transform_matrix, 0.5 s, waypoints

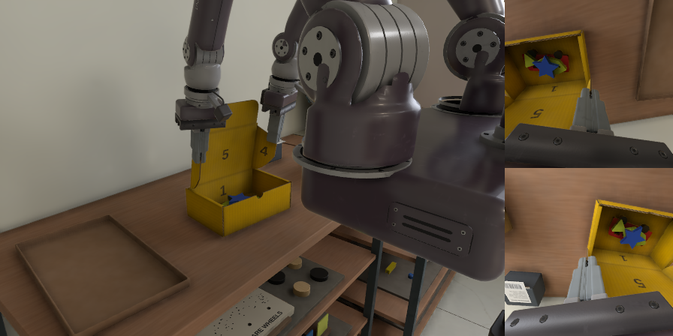R 484 -129 173, 19 2 -98, -33 94 -4, 2. L 491 97 172, 18 -3 -98, 33 94 4, 2. Base. Camera -161 549 428, 69 -64 -34, -68 -73 0
right matrix: -0.927 -0.326 0.186 0.484 -0.328 0.944 0.020 -0.129 -0.182 -0.043 -0.982 0.173; gripper: 0.002
left matrix: -0.927 0.329 0.181 0.491 0.330 0.944 -0.025 0.097 -0.179 0.037 -0.983 0.172; gripper: 0.002
base: 0.000 0.000 0.000

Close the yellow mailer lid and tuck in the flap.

right matrix: -0.952 0.008 0.307 0.480 0.027 0.998 0.059 -0.113 -0.306 0.064 -0.950 0.163; gripper: 0.000
left matrix: -0.958 -0.004 0.287 0.486 -0.027 0.997 -0.074 0.081 -0.286 -0.078 -0.955 0.161; gripper: 0.000
